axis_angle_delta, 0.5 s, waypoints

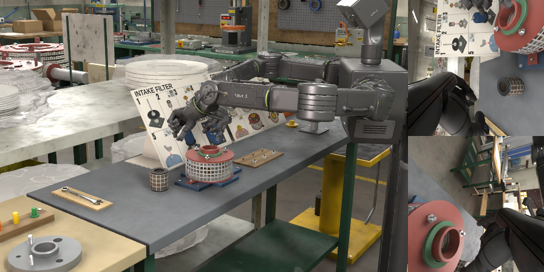R 551 83 150, 50 28 -82, -48 88 0, 62, tips 12 -10 103, 16 89 104, 4 40 82, -8 34 55, -18 33 50. L 639 258 182, 52 25 -82, -42 91 0, 11, tips 15 -23 90, 15 -56 92, 6 -37 62, -8 -34 56, -18 -33 50. Base. Camera 388 1690 614, 11 -95 -28, -99 -12 1

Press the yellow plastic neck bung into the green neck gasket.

right position: 0.0 -0.1 0.1; gripper: 8.1; thumb: 0.0 0.0 0.0; index: 0.4 0.0 0.0; middle: 0.1 4.9 2.3; ring: 0.0 0.0 0.1; little: 0.0 0.0 0.0
left position: 0.0 -0.1 0.0; gripper: 1.1; thumb: -0.1 0.0 0.0; index: -0.1 -0.1 0.0; middle: 0.0 0.0 0.0; ring: 0.0 0.0 -0.1; little: 0.0 0.0 0.0
base: 0.0 0.0 0.0
